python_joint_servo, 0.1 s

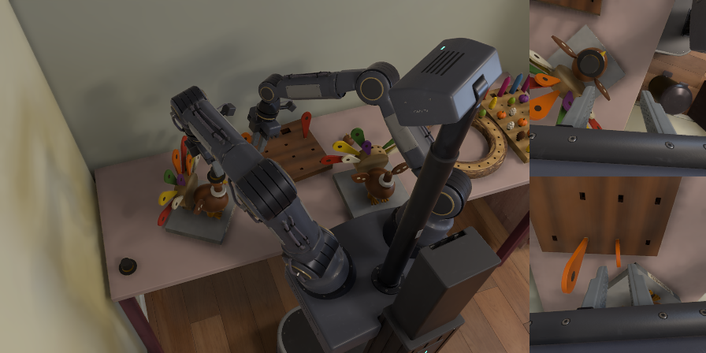R joints -30 62 2 63 -7 60 -63, 528 132 142, -4 25 -97, -99 -14 0, 24. L joints 32 0 22 94 -12 85 87, 366 330 335, -1 -15 -99, -99 -11 3, 56. Torso joints 527. Base. Camera -413 538 1318, 55 -25 -79, -42 -91 0
right.servo_j([-0.525, 1.079, 0.042, 1.099, -0.117, 1.046, -1.099])
right.gripper.move(0.024)
left.servo_j([0.555, 0.000, 0.383, 1.638, -0.205, 1.481, 1.523])
left.gripper.move(0.056)
torso.move(0.527)
base.move(0.000, 0.000, 0.000)

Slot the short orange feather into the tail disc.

right.servo_j([-0.527, 1.102, 0.043, 1.099, -0.119, 1.018, -1.094])
left.servo_j([0.613, 0.034, 0.313, 1.558, -0.236, 1.497, 1.427])
